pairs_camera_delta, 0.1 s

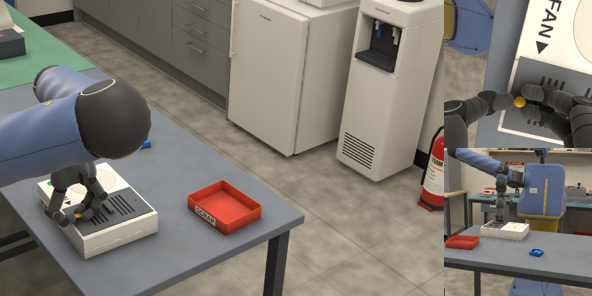R -348 170 1550, -4 86 50, 69 -34 64, 9, tips 0 -17 159, 15 14 160, -15 15 161. Camera 1020, 5 -86 -51

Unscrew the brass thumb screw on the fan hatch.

position x=+1 y=+0 z=+0 rotation rx=-0.2 ry=-0.3 rz=-0.6 grip=-3 thumb thumb_x=+0 thumb_y=-2 thumb_z=+0 index index_x=+0 index_y=-5 index_z=+0 middle middle_x=+0 middle_y=-6 middle_z=+0
